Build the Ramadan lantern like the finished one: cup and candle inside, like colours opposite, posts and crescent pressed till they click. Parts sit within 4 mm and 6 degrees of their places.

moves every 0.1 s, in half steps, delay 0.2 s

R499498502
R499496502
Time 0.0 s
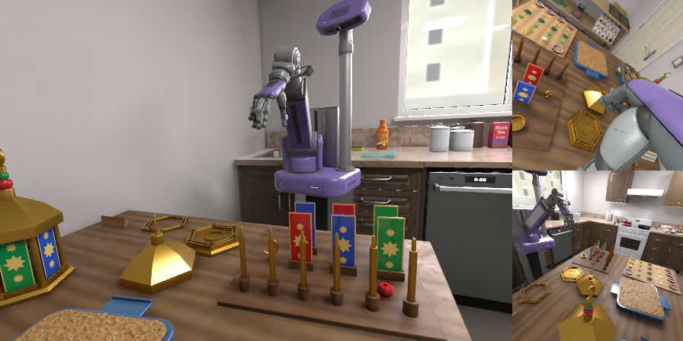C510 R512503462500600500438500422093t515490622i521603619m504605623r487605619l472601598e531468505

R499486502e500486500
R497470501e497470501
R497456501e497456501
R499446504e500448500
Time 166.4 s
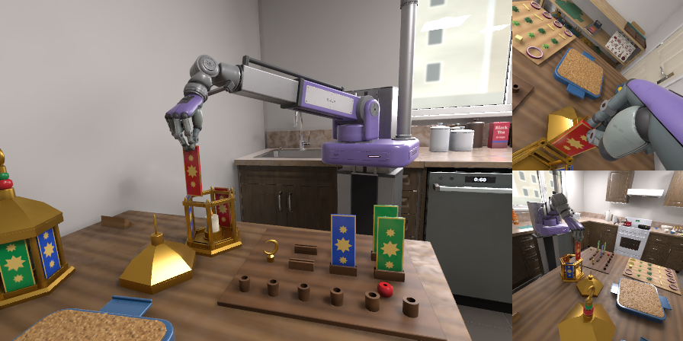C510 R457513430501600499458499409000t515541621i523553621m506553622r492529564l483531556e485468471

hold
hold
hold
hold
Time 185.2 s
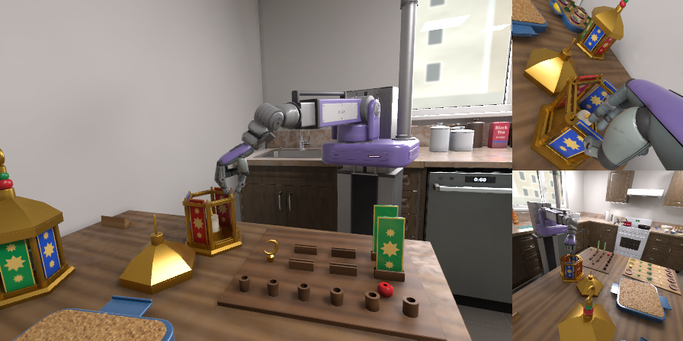C510 R479547445495600499401495485018t515531621i523565623m506564623r492530573l482531565e526497472

R512460490500496500500t500501501r500501503l500501502
R535462470500486500500l500501504
R557470451500476500500
R573478435501470498500
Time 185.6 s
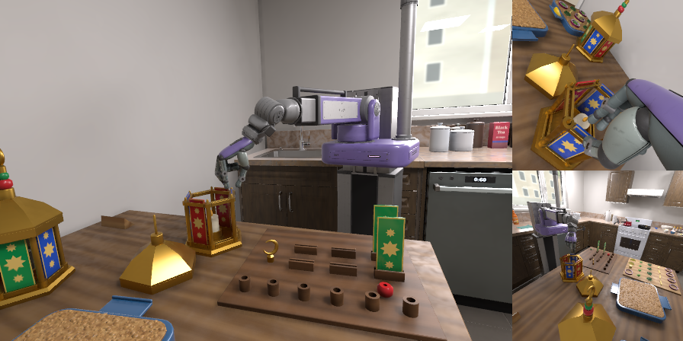C510 R480541444495600499402495483016t515532622i523563623m506563623r492531577l482532568e526494471

R584484429501466498500
R587490428499464497500
R590494431499464497500
R593496434499464497500
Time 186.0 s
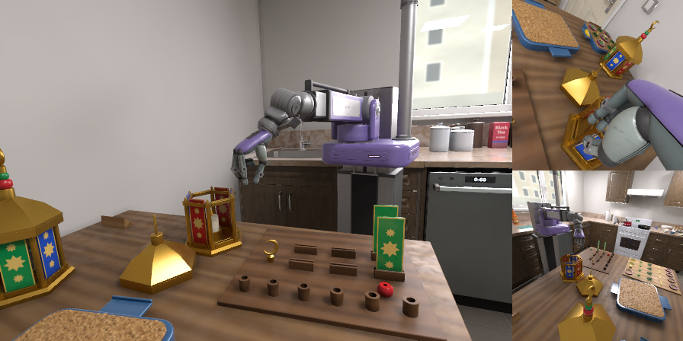C510 R495537431496600499407496464016t515532622i523563623m506563623r492532578l482532570e535490466

R598498438501462498500
R600500443501462498500
R602502448501462498500
R605502454499462497500
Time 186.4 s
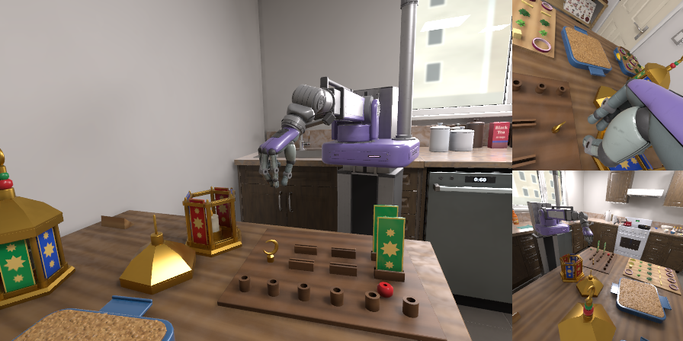C510 R513537418497600498419497442015t515532622i523563623m506563623r492532578l482532570e547489460

R606504461501462498500
R609506466501462496500
R609508470501464496500
R610508475501464496500
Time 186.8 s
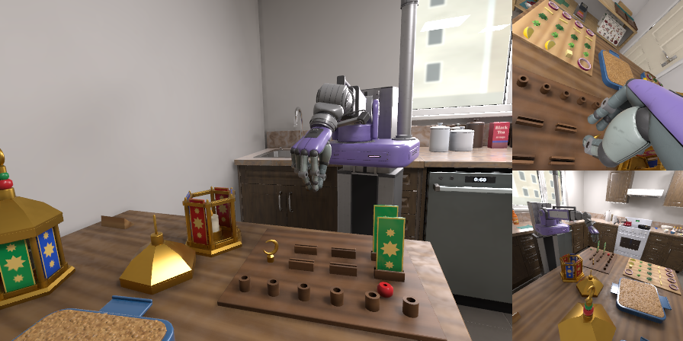C510 R534538409498600499436498423015t515532622i523563623m506563623r492532578l482532570e559489456

R610510479501464498500
R609512483501466498500
R597514487499470497500
R574516491501476498500
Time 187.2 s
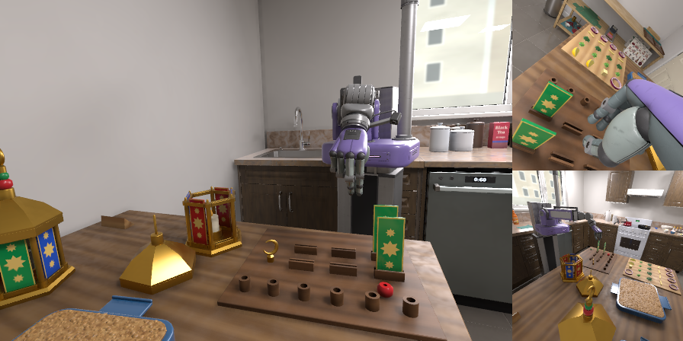C510 R556540403499600500456499410015t515532622i523563623m506563623r492532578l482532570e571490454

R546514496501484498500
hold
hold
hold
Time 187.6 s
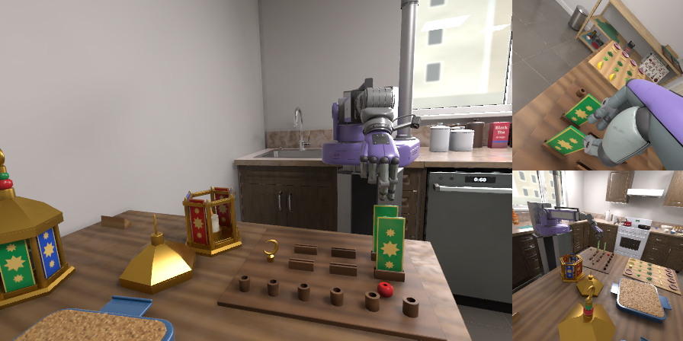C510 R569543402499600500470500405015t515532622i523563623m506563623r492532578l482532570e580493454

hold
hold
R499516502
R499532502
R498538499
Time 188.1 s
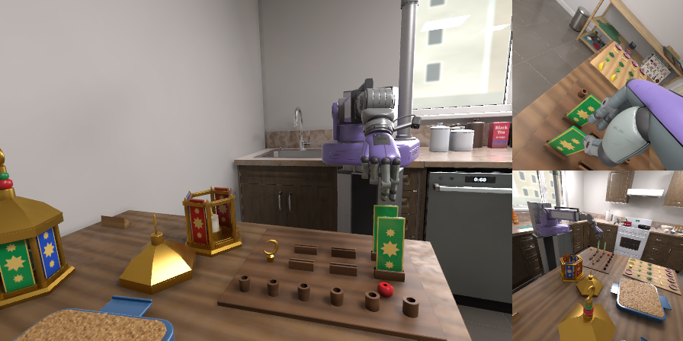C510 R569543402500600500470500405015t515532622i523563623m506563623r492532578l482532570e580493454

R497530501t500502499i500497499m500499500
R499516502t500505500i500494499m500495500
R499506504i500496499
Rt499504500i500499500m500495500
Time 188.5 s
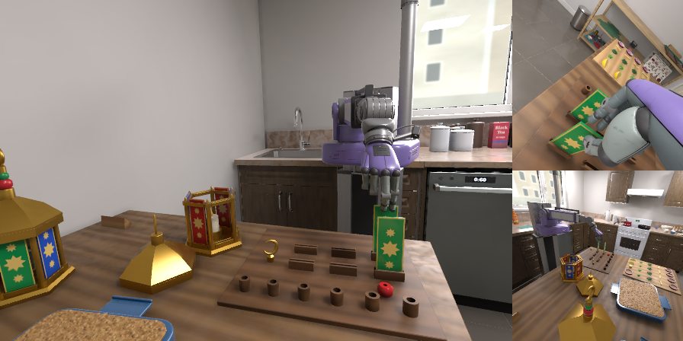C510 R569549401500600500470500405015t515533622i523562623m506563623r492532578l482532570e580498453

Rt499505500i500498500m500495500
Rt500505500i500496499m500495500
Rt500505500m500495500
Rt500500499i500496499m500500499
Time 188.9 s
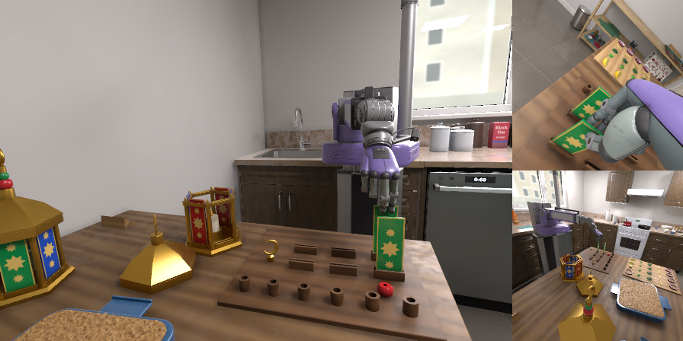C510 R569550401500600500470500405004t515538622i523559622m506556623r492532578l482532570e580499454

R499498502t501512495m500494497
Rt505533481i497486495m498483490r500499496l501499498
Rt509547464i495477489m497474483l501499496
Rt511549458i494474486m496472480r500499496l502499496
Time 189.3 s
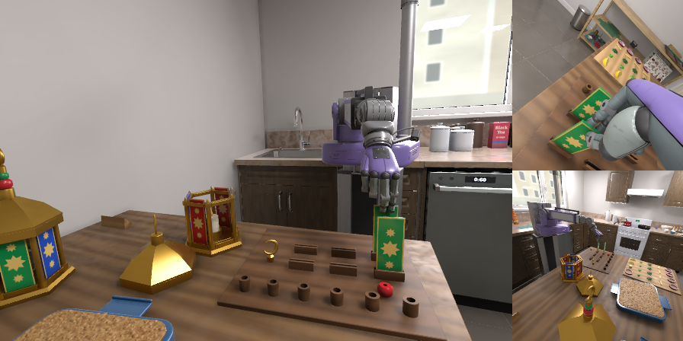C510 R569550401500600500470500405001t515539622i524555621m506555623r492532578l482532570e580499454

Ri494474486m496471480r500499496l502500496
Rr500499496l502500496
Rr500499496l501499496
Rt510548459r500499496l500499496
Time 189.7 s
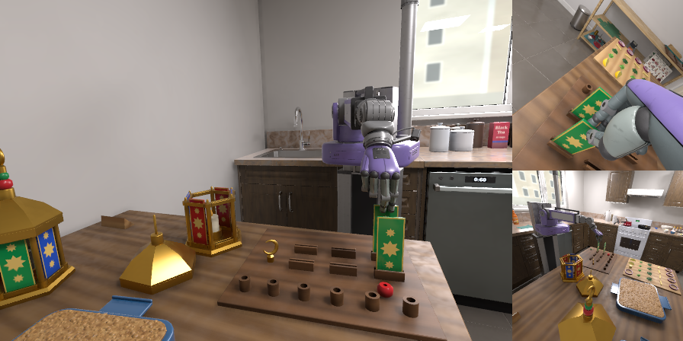C510 R569550401500600500470500405000t515542621i523554621m506554623r492530574l483531565e580499454

Rr500499496l500499496
R499494502r500499496
R499486502r500499496l501501498
R499472502
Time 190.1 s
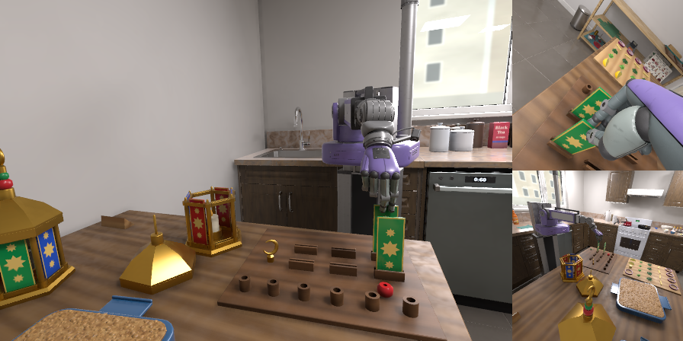C510 R569550401500600500470500405000t515542621i524554621m506554623r492529569l483530560e580499454

R499462504r500500497l500501499
R491450507500506500500
R476448512500514500500
R450446526500528500500r499501498
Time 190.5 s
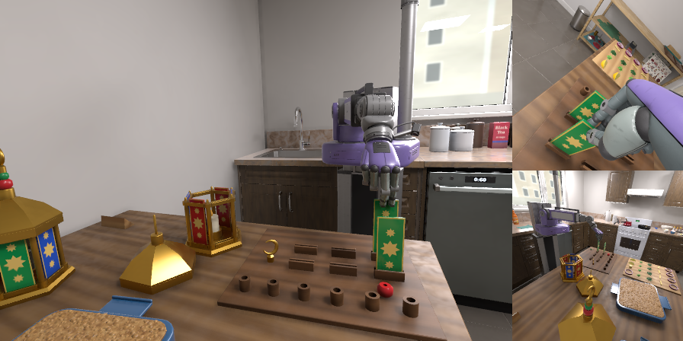C510 R569546401500600500470500405000t515542621i524554621m506554623r492528566l484531557e580496454

R424450538500540500500
R408452547500550500500
R403456547500554500500
R400462550500556500500
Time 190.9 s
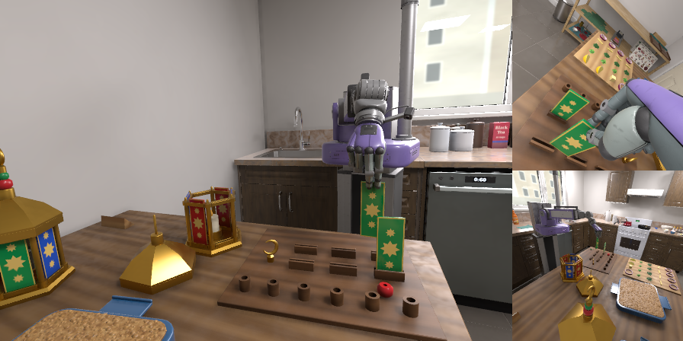C510 R561536406500600500454500411000t515542621i524554621m506554623r492529565l483531557e576488456

R398464550499556502500
R398466552501556503500
R396464551501556503500
R396466551502558501500
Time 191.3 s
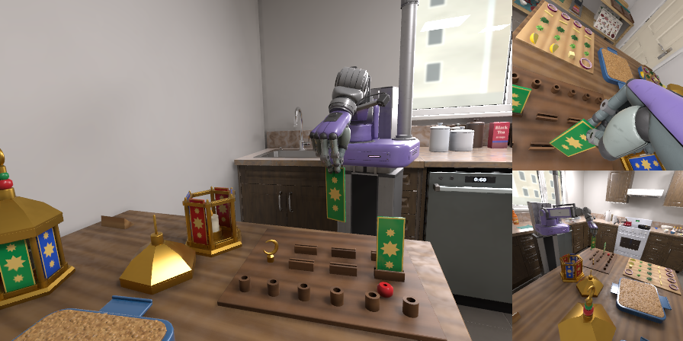C510 R542528415501600500425500433000t515542621i524554621m506554623r492529565l483531556e568482460

R396468551500558500500
R396470551502558501500
R395472553501558503500
R396472551501558503500
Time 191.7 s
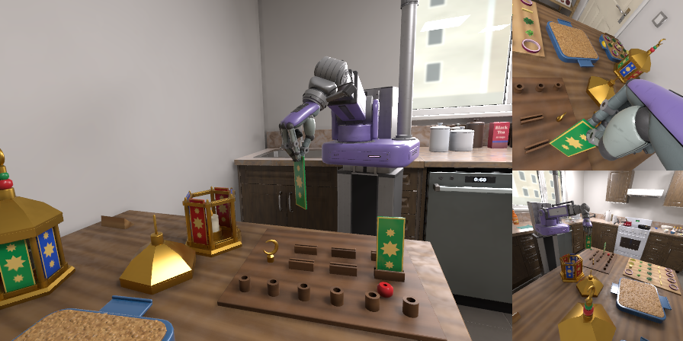C510 R522522424501600499406501466000t515542621i524554621m506554623r492529565l483531556e557476460

R396472551501558503500
R395474553502558501500
R395476553502558501500
R395476553502558501500
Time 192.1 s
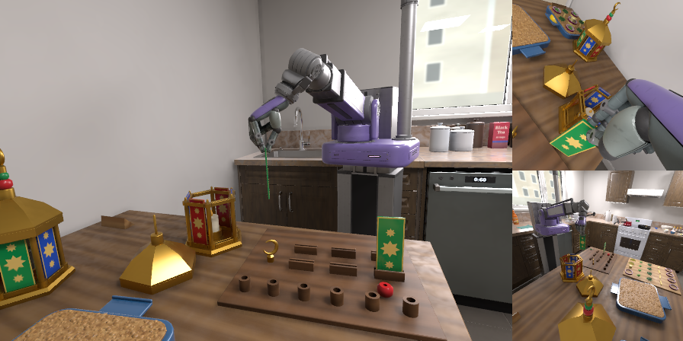C510 R502516434500600499400500504000t515542621i524554621m506554623r492529565l483531556e543471457

R393478552502560501500
R393480552500560500500
R393482552499558502500
R396486551501556503500
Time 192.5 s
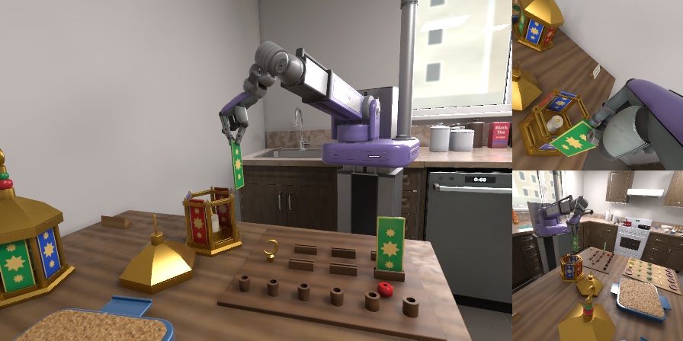C510 R481512444501600500409501542000t515542621i524554621m506554623r492529565l483531556e523467454

R403492547502554501500
R424504538502542501500
R447512527500530500500
R475510516
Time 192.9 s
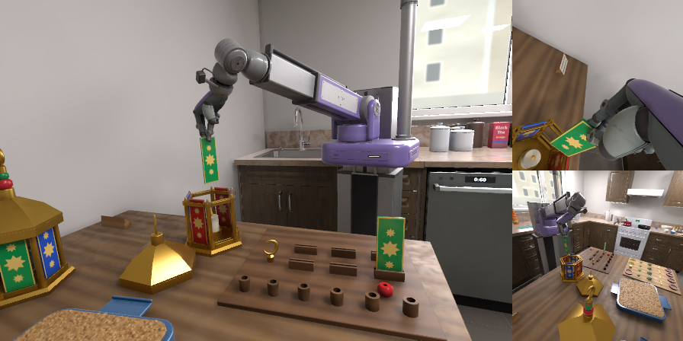C510 R461509453500600500432500573000t515542621i524554621m506554623r492529565l483531556e500464452

hold
R501498503502500501500
hold
hold
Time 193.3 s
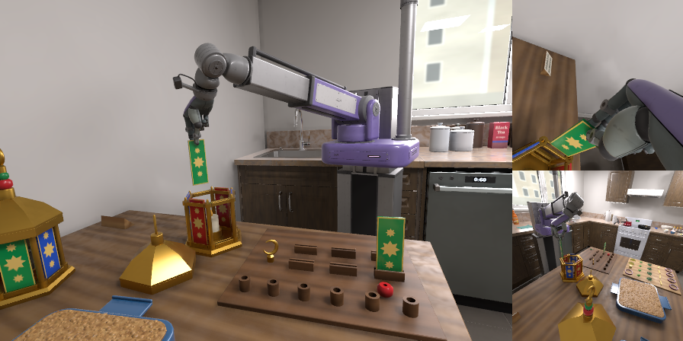C510 R454511456500600500443501582000t515542621i524554621m506554623r492529565l483531556e491466453

R501508503499498502500
R501518503501498503500
R501524503504496501500t510547460i494473486m497471479r500500498
R502522501504496501500
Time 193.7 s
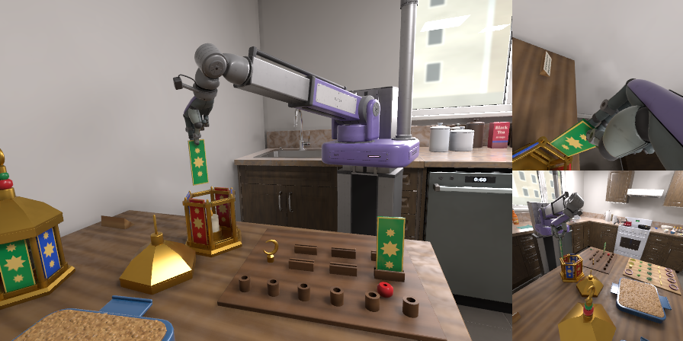C510 R454512456500600500442500582000t515542621i524554621m506554623r492529565l483531556e492466452

R502514501
hold
R499498502
hold
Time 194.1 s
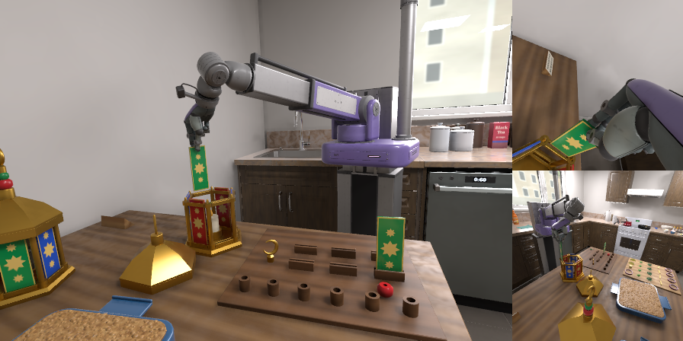C510 R454516456499600502441497580000t515542621i523554621m506553623r492529564l483531556e493471452

hold
R501500503
hold
R500504500
R500506500
R499508502
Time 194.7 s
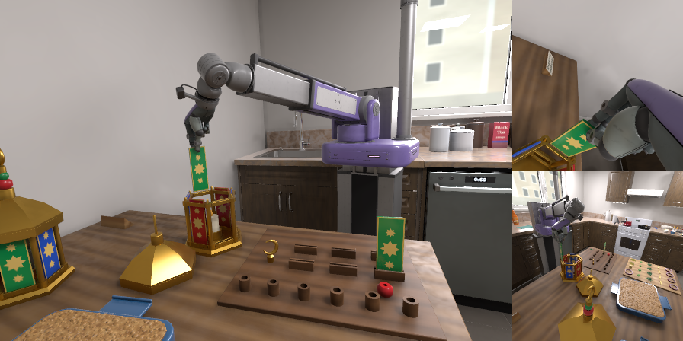C510 R454517456499600502441497580000t515542621i523554621m506553623r492529564l483531556e493471452

R501506503
R501504503
hold
hold
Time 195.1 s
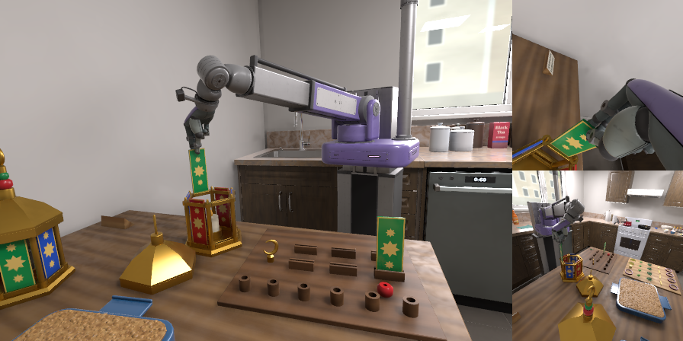C510 R454518456499600502441497580000t515542621i523554621m506553623r492529564l483531556e492472452

hold
R501518503
R501538503
R501562503
R501574503
